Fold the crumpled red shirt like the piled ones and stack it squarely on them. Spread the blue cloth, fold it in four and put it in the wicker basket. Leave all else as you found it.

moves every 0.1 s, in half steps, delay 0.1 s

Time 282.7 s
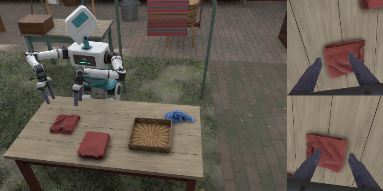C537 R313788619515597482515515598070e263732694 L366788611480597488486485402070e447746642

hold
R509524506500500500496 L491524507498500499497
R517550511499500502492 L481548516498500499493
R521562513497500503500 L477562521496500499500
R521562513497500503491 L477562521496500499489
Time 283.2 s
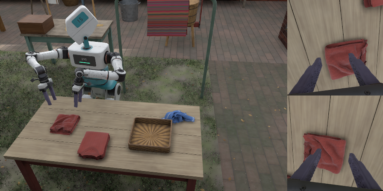C537 R315795620514597482514516598062e262735694 L364795613481597487486484402070e446750642

R520564510497500503500 L477564519496500499500
R519564507497500503500 L479564515496500499497
R516564504497500501500 L482564508496500499500
R513562501497500501500 L486562503
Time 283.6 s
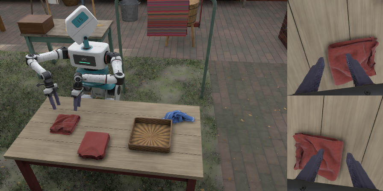C537 R320811622512597479514519597058e262740693 L358811617482597484485481403056e444757641

R511560500 L487560501
R510556497500500500497 L490556498
R506550496 L494548498
R503540497 L496540499
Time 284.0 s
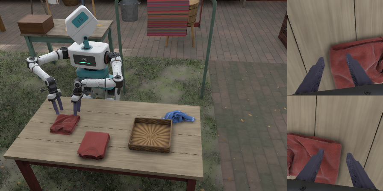C537 R322823622512597479514519597058e263746691 L356822617482597483485481403056e442763642

R503530497 L498532499
R501524498 L500524500
R500518500 L500518500
R499514502 L500512500
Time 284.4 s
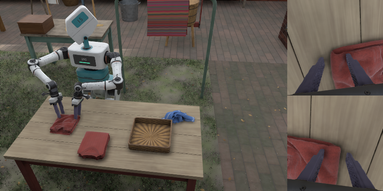C537 R322829622512597479514520597055e264749690 L356829617482597483485481403056e442766642

L500506500
hold
hold
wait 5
R498502499500500500494 L500502500498500499494
